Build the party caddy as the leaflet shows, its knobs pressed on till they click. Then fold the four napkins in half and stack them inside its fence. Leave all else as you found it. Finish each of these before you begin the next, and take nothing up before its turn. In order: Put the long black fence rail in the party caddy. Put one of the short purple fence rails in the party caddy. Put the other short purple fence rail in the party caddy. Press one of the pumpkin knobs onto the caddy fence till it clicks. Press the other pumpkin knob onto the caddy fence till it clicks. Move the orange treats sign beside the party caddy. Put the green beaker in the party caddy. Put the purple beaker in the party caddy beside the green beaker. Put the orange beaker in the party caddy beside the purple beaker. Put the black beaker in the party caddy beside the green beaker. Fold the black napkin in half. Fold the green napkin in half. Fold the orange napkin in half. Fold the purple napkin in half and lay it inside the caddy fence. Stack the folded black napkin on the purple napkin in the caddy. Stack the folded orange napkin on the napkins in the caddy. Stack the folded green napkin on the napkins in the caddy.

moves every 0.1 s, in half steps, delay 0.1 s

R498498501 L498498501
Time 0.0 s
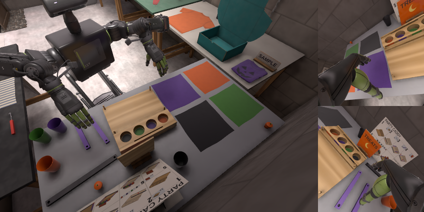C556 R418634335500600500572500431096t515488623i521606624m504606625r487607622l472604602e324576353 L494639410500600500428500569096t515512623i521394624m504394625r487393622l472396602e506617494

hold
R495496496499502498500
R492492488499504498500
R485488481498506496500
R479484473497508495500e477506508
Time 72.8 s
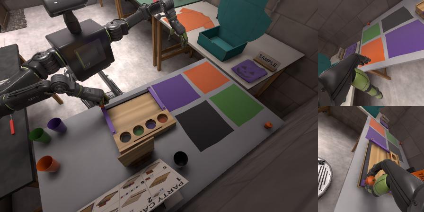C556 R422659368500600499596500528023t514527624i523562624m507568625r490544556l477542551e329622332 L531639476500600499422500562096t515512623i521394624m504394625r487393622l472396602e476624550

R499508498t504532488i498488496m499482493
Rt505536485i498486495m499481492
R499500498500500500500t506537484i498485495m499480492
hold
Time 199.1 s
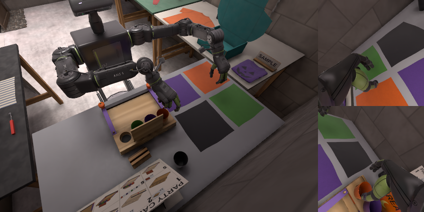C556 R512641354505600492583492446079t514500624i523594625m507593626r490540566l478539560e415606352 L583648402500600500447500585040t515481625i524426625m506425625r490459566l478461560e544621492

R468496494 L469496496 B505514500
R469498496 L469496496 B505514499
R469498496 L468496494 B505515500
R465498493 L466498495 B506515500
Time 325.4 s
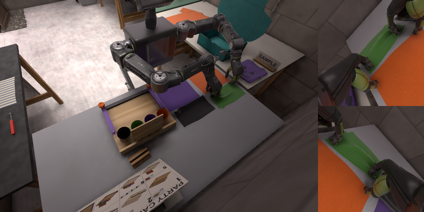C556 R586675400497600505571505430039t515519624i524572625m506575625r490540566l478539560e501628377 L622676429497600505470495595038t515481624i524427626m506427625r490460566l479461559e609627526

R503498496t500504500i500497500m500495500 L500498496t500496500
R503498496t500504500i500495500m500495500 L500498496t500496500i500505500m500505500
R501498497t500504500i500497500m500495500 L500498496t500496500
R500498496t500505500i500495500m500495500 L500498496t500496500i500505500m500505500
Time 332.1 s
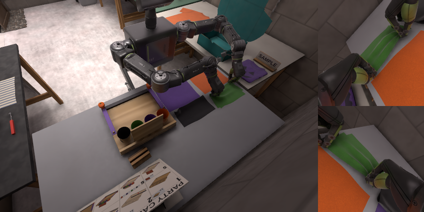C556 R588675398497600505571505430000t516543625i525547625m508548626r489543556l478542551e502629378 L623676426497600505470495595000t515458624i524452625m506452626r490458560l478460554e611628522

Lr500499497l500499498
hold
hold
Ll500499499
hold
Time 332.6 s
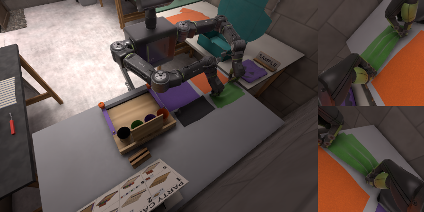C556 R588675398497600505571505430000t516543625i525547625m508548626r489543556l478542551e502629378 L623676426497600505470495595000t514458625i524453625m505452626r490457556l478458551e611628522

L497496499
R498494501 L499494498
R497490499 L499490498
R499486498 L499486498
R499484498 L499484498
R499482498 L499482498
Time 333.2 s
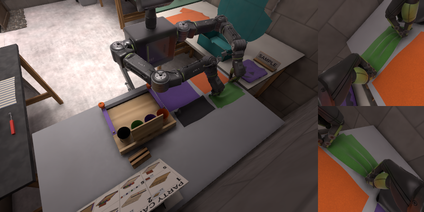C556 R588674397497600505571505430000t516543625i525547625m508548626r489543556l478542551e502628378 L623675425497600505470495595000t514458625i524453625m505452626r490457556l478458551e611628522

R499482498 L499480498t501499500i500497501m501497500r500500501l501501501
R499482498e505484504 L499480498r500502504l501502504
R499484498 L499484498t501499499i500497500r500502506l501502506
R498488496t499502499i499500500m498500499 L499488498t501498499m500500499r500502506l501502506
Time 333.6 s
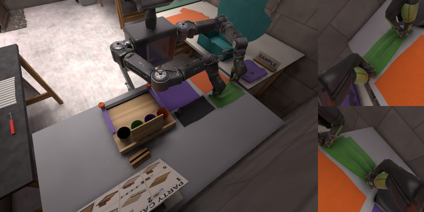C556 R589670397497600505571505430000t516543625i525547625m508548626r489543556l478542551e502626378 L624671425497600505470495595000t515458625i524450626m506450626r490458558l478459552e611628521

R497492499t499500499i499503501m498502499r500499504l501499503 L497492499t500496499i499501500m500502499r500501504
R497494499r501498506l501498505 Lt500494498i499502499m500503498l500500501
Rt500502499r501498507l501498506 Lt500495499r500500499l500499499
Rt500504499i500500499r500499505 Lt500497499i499502499m500501499
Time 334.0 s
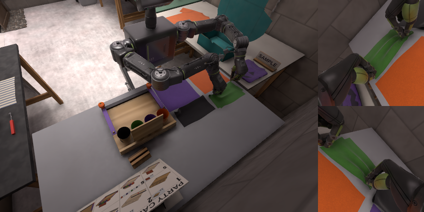C556 R589669397497600505571505430000t515541625i524549625m506550625r490541559l479541554e502625378 L624670424497600505470495595000t515457624i524449626m506449626r490460564l479461558e611627521

Rm500499500 Lr500499500
Rl500500501 Lt501497499i500499500r500500501l501500501
Ri500501500
Rt501503499r500500501l500500501 Li501499500
hold
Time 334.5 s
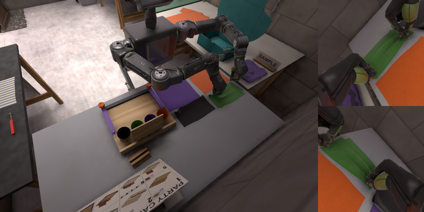C556 R589669397497600505571505430000t515541625i523548625m506550625r490540565l478539559e502625378 L624670424497600505470495595000t515459625i524451625m506449625r490460564l479460558e611627521

Rt500503499
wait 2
Ri501502501
Rt500503499
hold
Lr500500501
Li501498500
Lt500497498
hold
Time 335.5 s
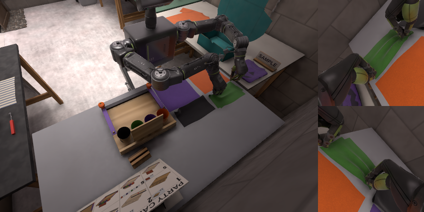C556 R589669397497600505571505430000t515542625i524550626m506550625r490540565l478539559e502625378 L624670424497600505470495595000t515459625i524452625m506449625r490460565l479460558e611627521

Rt500502499
Lt500496499i500499500m500502499r500500499
Ri499499499 Lt500495499r500500498l500500499
Rt500503499r500500499 Lr500500497l500500498
Rl501500499 Lt500496499r500499498
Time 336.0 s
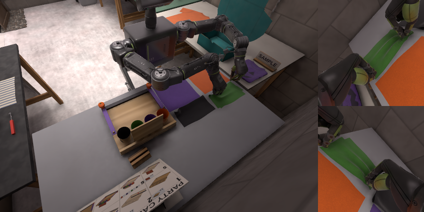C556 R589669397497600505571505430000t515541625i524549625m506550625r490540565l478539559e502625378 L624670424497600505470495595000t514459624i524452625m506450625r490460563l479460557e611627521

Li501498500m500501500
Lt500497499r500500501l500500501
hold
Rt500503499 Li501497500
Lt500497499r500500501
hold
Ll500501501
Ri501502500 Li500498500
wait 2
Rt500502499i501503501 Li501497501
Rt499493500i502512502m501510501 Lt500507500i502488502m500491501r500500501
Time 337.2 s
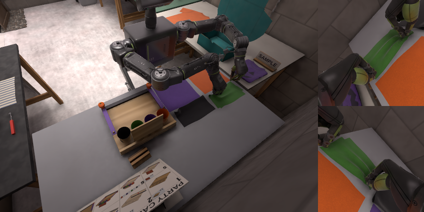C556 R589669397497600505571505430000t514541625i524548625m506550625r490540564l479539558e502625378 L624670424497600505470495595000t514459624i524452625m506450625r490459564l478461558e611627521

R497498499t499475501i503528503m501523502r500500501l500500501 Lt500525502i504472504m501477502r500500502l501500501
Rt499464500i503537501m500533501r500500502l500500502 Lt500536500i501462500m501468500
Rt500470499i501531498m500526499 Lt500530499i500468498m499475499
Ri498518497m499519498 Li498482496m499482498l500500501
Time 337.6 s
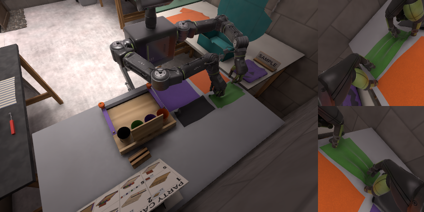C556 R589669396497600505571505430048t513514626i527578628m507576627r490540565l479539559e502625378 L624670424497600505470495595047t514486626i526422629m507424627r490459565l479461559e611627521

Rt501494499m500509499
Ri498502499
Lt501500500i499500500m500498500
Li499500500
Rt501501500
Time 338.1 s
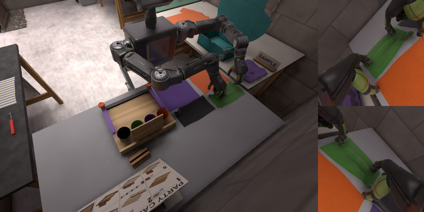C556 R589669396497600505571505430071t514503624i524590625m506589625r490540566l479539560e502625378 L624670424497600505470495595070t515496624i524411626m506411625r490459566l479461560e611627521

R497496499
R498496496
R497496495 L498496501
R496498493
R496498493 L498494501
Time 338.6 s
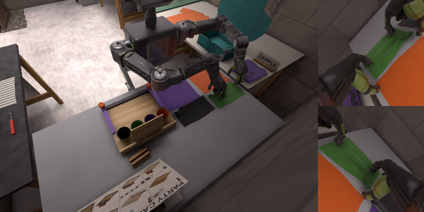C556 R589669395497600505571505430070t515504624i524590625m506589625r490540566l479539560e502625378 L624670424497600505470495595070t515496624i524411626m506411625r490459566l479461560e611627521

R497498495
R497496495
R495496496 L497496499
R495498494 L497494499
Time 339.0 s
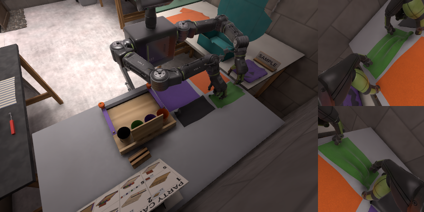C556 R589669394497600505571505430070t515504624i524590625m506589625r490540566l479539560e502625377 L624670424497600505470495595070t515496624i524411626m506411625r490459566l479461560e611627521

R496498493 L497494499499500498500
R497498495 L496494502
R497496495
R497496495
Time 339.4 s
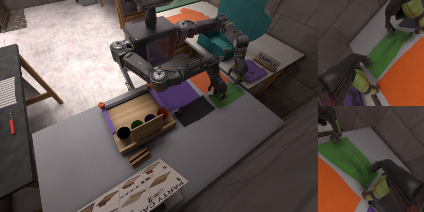C556 R588669393497600505571505430070t515504624i524590625m506589625r490540566l479539560e501625377 L624669424497600504470495595070t515496624i524411626m506411625r490459566l479461560e611627521

R497498495 L497496499
R497498495 L497494499
R495498496
R495496496 L498496501
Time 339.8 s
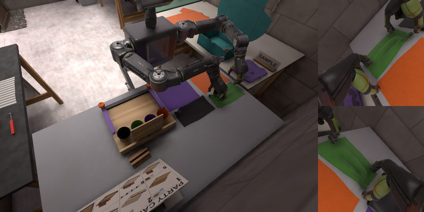C556 R588669392497600505571505430070t515504624i524590625m506589625r490540566l479539560e500625376 L624669424497600504470495595070t515496624i524411626m506411625r490459566l479461560e611627521

R497496495 L498496501
R496498493 L498494501
R497500495
R495504496
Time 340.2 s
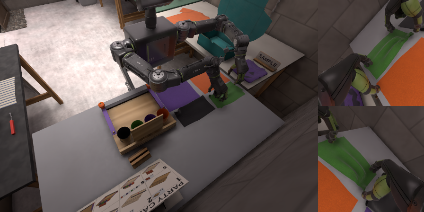C556 R588669390497600505571505430070t515504624i524590625m506589625r490540566l479539560e500625376 L624668424497600504470495595070t515496624i524411626m506411625r490459566l479461560e611627521

R495508496 L498496501
R495512496
R498514496 L497494499
R498514496
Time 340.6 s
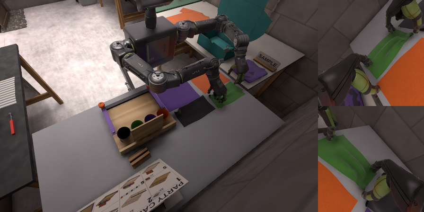C556 R588671389497600505571505430070t515504624i524590625m506589625r490540566l479539560e499626375 L624668424497600504470495595070t515496624i524411626m506411625r490459566l479461560e611627521

R498512496
R497508499
R497504499
hold
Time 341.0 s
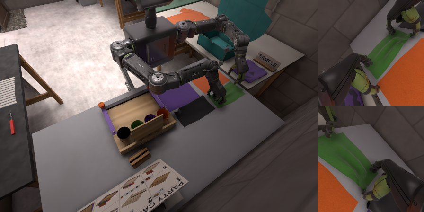C556 R588674388497600505571505430070t515504624i524590625m506589625r490540566l479539560e499628375 L624668424497600504470495595070t515496624i524411626m506411625r490459566l479461560e611627521

hold
R496498502
hold
hold
hold
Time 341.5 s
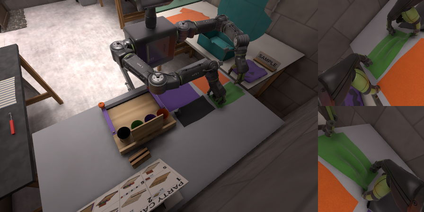C556 R588674388497600505571505430070t515504624i524590625m506589625r490540566l479539560e499628375 L624668424497600504470495595070t515496624i524411626m506411625r490459566l479461560e611627521

hold
R498500501
hold
R498500501
R501500497
R503502494
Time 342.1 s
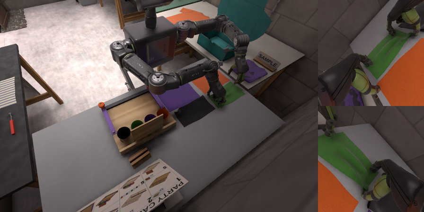C556 R588674388497600505571505430070t515504624i524590625m506589625r490540566l479539560e499628375 L624668424497600504470495595070t515496624i524411626m506411625r490459566l479461560e611627521

R505500493
R505500493
R505500493
R503498494
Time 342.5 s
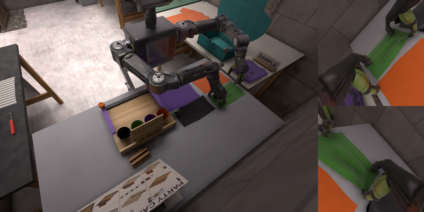C556 R590675387497600505571505430069t515504624i524590625m506588625r490540566l479539560e500629376 L624668424497600504470495595070t515496624i524411626m506411625r490459566l479461560e611627521

R505500493m500502500
R506500495
R506500495m500503500
R505500493
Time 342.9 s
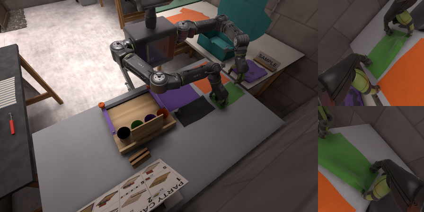C556 R591675385497600505571505430069t515504624i524590625m506588625r490540566l479539560e501629376 L624668424497600504470495595070t515496624i524411626m506411625r490459566l479461560e611627521

R505500493
R505500493m500503500
R505500493m500503501
R503500494m500503501
